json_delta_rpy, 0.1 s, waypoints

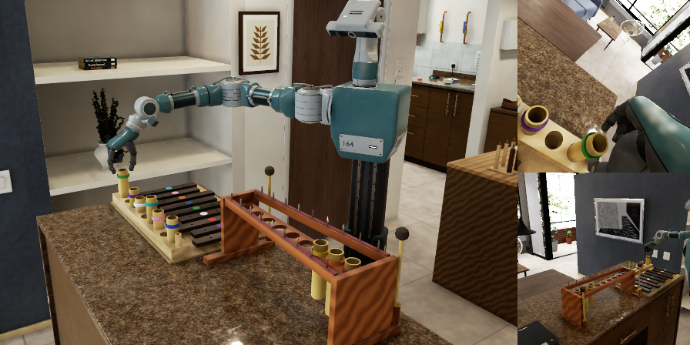R 338 -728 139, 0 0 -100, 88 -47 0, 28, tips 14 17 124, 15 76 125, 7 44 74, -10 40 66, -21 39 60. Base. Camera 1519 431 663, -83 -45 -32, -48 88 1

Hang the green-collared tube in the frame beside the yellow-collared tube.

{"arm": {"position": {"x": 0.0, "y": 0.0, "z": -6.0}, "rotation": {"roll": 0.0, "pitch": -0.1, "yaw": 0.0}, "thumb": {"thumb_x": 0.1, "thumb_y": -0.2, "thumb_z": 0.0}, "index": {"index_x": 0.0, "index_y": 0.1, "index_z": 0.0}, "middle": {"middle_x": 0.0, "middle_y": 0.1, "middle_z": -0.4}, "ring": {"ring_x": -0.1, "ring_y": 0.1, "ring_z": -0.2}, "little": {"little_x": 0.3, "little_y": 0.0, "little_z": 0.0}}, "base": {"forward": -0.2, "left": 0.2, "turn_left": 0.0}}
